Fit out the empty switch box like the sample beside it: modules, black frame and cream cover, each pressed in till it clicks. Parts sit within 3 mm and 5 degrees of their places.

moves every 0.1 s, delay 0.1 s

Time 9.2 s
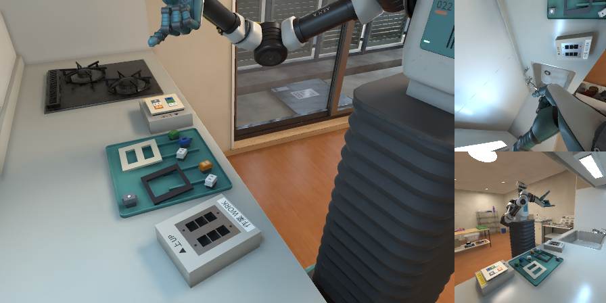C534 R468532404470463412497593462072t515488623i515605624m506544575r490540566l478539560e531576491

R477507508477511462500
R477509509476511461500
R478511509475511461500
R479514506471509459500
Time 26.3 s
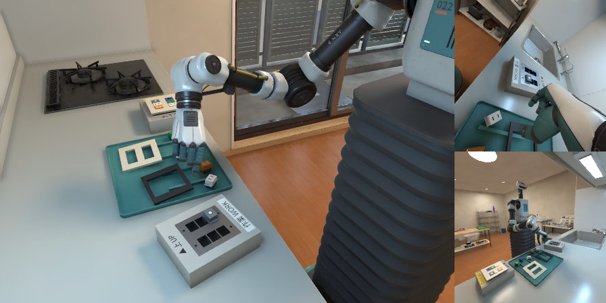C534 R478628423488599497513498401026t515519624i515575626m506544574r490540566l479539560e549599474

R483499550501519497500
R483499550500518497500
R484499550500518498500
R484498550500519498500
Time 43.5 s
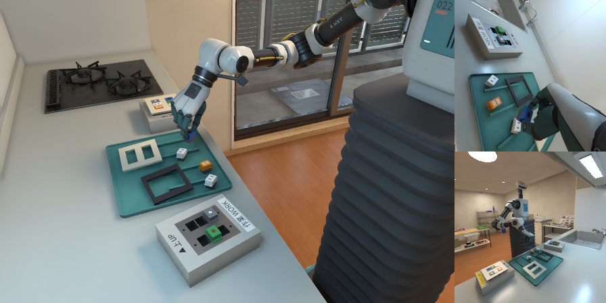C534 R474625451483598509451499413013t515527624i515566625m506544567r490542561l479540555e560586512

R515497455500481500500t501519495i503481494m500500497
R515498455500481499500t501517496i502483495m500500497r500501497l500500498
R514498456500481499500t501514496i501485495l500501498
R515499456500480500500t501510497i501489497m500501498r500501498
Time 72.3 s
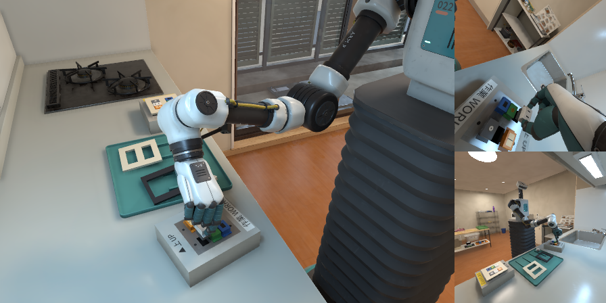C534 R487629371485598487557498418012t515528624i517565625m507545564r490543557l478542552e549591427

Rt501514497i500486496
Rt501512497i501488497
R501499499t501510497i501490497
R501500499t500506498i501493498
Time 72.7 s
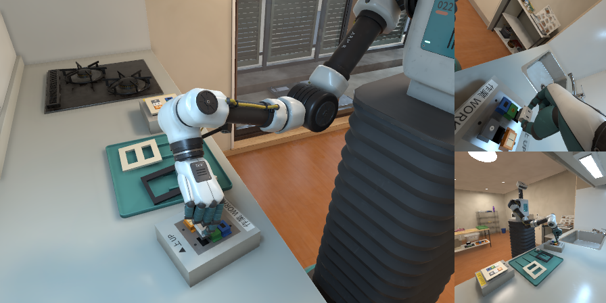C534 R487629371485598487557498418013t515527624i515565625m507545563r490543556l478542551e549592427

R502504499t500505499i501495499m500500501r500500501
R502508499t501507499i501494499m500499502r500499502l500499501
R502511499t501514497i502488497
R502511499t502520494i503481494m500500501
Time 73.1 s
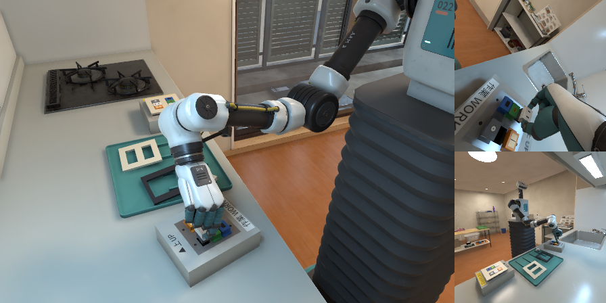C534 R488632370485598487557498418013t515527624i515566625m507544564r490542558l478541552e549592427

R502507500t501516496i502483495m500501499r500501499l501501500
R502502500t501512497i502487497r500501498l500501499
Rt501509498i501490498
Rt501507498i501492498m500500499
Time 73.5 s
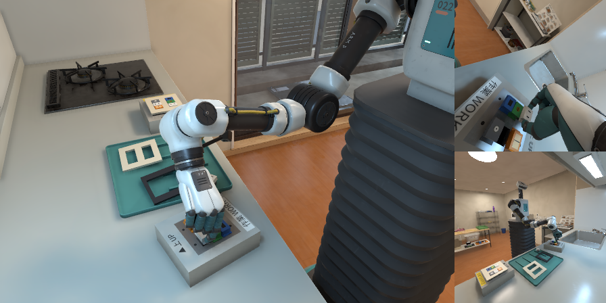C534 R488634370485598487557498418012t514528624i515566626m507545564r490543557l478542552e550592427

Rt501505499i501494498m500500501l501500500
R501502500t501503500i501496499m500499502r500499502l501499501
R501506500i500497499m500499503r500499503l501499503
R502511501t502508498i501493498m500499503
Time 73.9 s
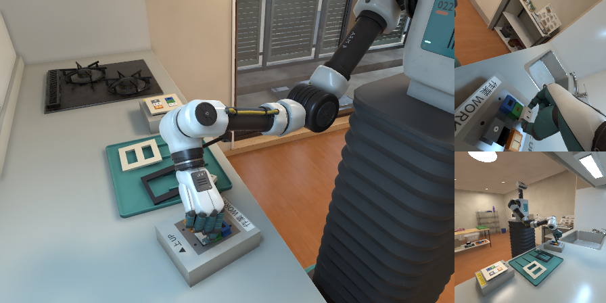C534 R488634370485598487557498418013t514527624i515566625m507544565r490542557l478541552e549592427

R503516502t502512497i501489497m500500501l500500501
R504517502m500501499r500501498l500501499
R504519502t503518495i503482495
R504520502t504528490i505472489
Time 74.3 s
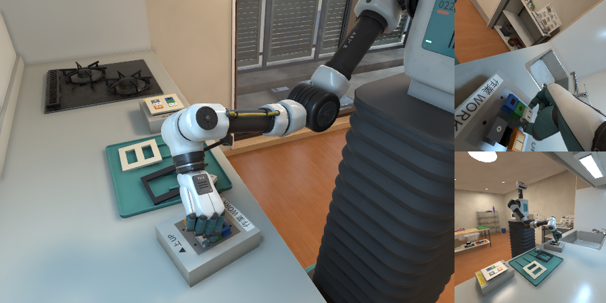C534 R488637370483598486556498417012t513528624i515566625m507544565r490542558l478541553e550592427

R504520502t505533487i506467486m500500499r500500499l501500499
R503514501502500498500i506468486m500500498r500500499
R502507501t505532488l500500499
R501501500t505528490i505472489r500501499
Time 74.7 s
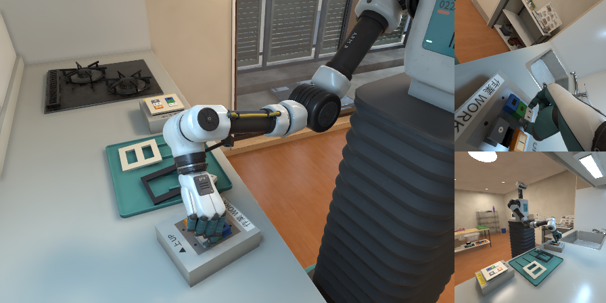C534 R488637371483598486556498417011t512528624i515565625m507545564r490543557l479541552e550593428

R500497499t505522493i504477492
R500495499t504516496i503483495l500500499
Rt502512497i501487496m500501499r500500499
Rt501508498i501491498
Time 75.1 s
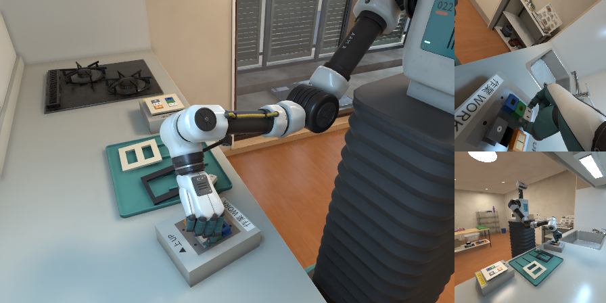C534 R488637370485598487556498417012t514528624i516565625m507545563r490543556l478542551e550592427

Rt500506499i500493499
Rt500505499i500494499m500499501r500500501l501500501
Rm500499502r500499502l501500502
R501498500t500504499i500495499m500499503l501499502
R501500500t500503499i501496499m500499504r500499503l501499502
R502507501i501497499m500500504r500499503l501499503
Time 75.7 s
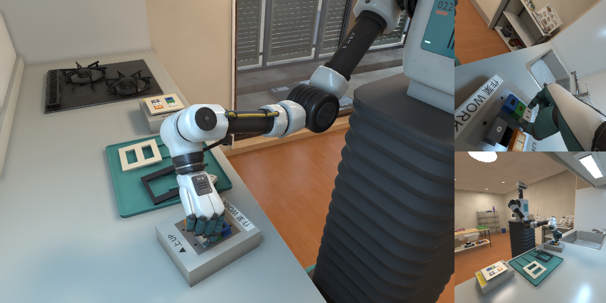C534 R488637370485598487556498417013t514527624i515566626m507544565r490542558l478541552e550592427

R503514502t500502500m500500504r500499503
R504518502t500505499i500495499r500499502l500500502
R504522502t502512498i501487497l500500501
R504523502t504524493i504476492m500500499r500500499
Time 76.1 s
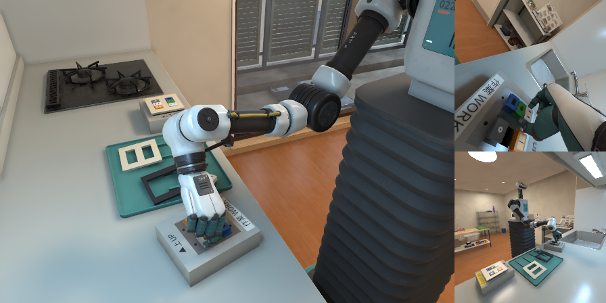C534 R488637371483598486556498417013t513527624i515566625m507544569r490541561l479540555e550592427

R503523502t506536485i507465484m500500497r500501498l500500498
Rr500500497
R503522502t506533488i506469487m500500497r500501497
R498501498500500500500t506531488i506470487m500500497l500501498
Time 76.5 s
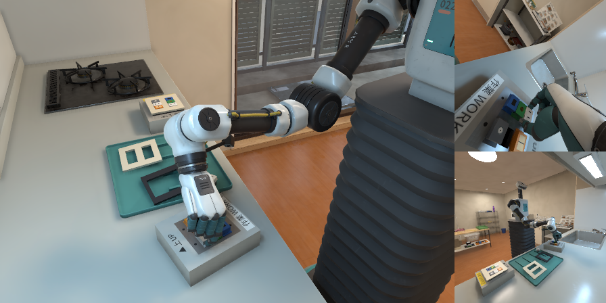C534 R488637371483597486556498417011t513528624i515565625m507544566r490541559l478540554e550593428

Rr499501498
Rm500501498l500501498
hold
hold
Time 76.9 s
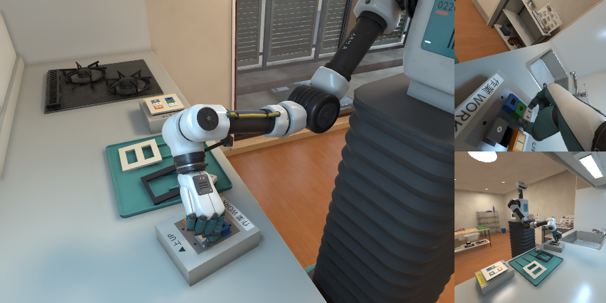C534 R487637371483597486556498417012t514528624i515564625m507545563r490542557l478541551e550593428

R501501499
R502500499t503527491i505474490r500501499
R502501499t501512497i502489497
Rt499499500i498501500r500499500
Rt498497500i495503500r500499501
